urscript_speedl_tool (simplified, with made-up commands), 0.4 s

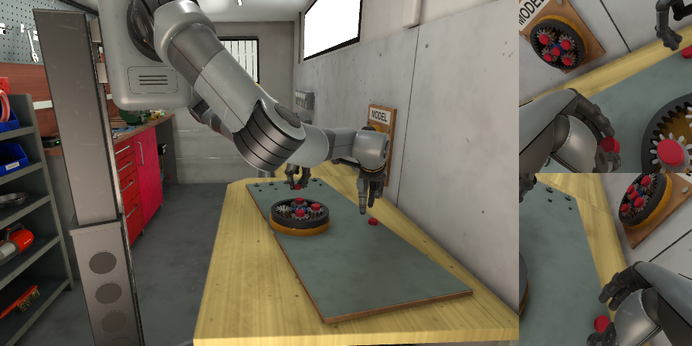R 299 352 816, -1 100 0, 47 1 88, 43, tips 17 17 124, 26 76 125, 6 77 125, -13 40 66. L 121 335 960, 1 100 0, -86 1 -51, 19, tips 17 -27 124, 25 -62 124, 6 -62 124, -14 -43 56. Base. Camera 1278, 0 29 96, 100 2 0

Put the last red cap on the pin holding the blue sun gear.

right: speedl(in_tool([-0.053, 0.043, 0.043, 0.00, -0.01, -0.06]), a=5)
right: rq_move(141)
right: set_thumb([0.000, 0.000, 0.000])
right: set_index([0.000, 0.000, 0.000])
right: set_middle([0.000, 0.000, 0.000])
right: set_ring([0.000, 0.000, 0.000])
left: speedl(in_tool([0.126, 0.179, -0.018, 0.00, 0.00, 0.06]), a=5)
left: rq_move(244)
left: set_thumb([0.000, 0.000, 0.000])
left: set_index([0.000, 0.000, 0.000])
left: set_middle([0.000, 0.000, 0.000])
left: set_ring([0.000, 0.000, 0.000])
set_base([0.000, 0.000, 0.000])
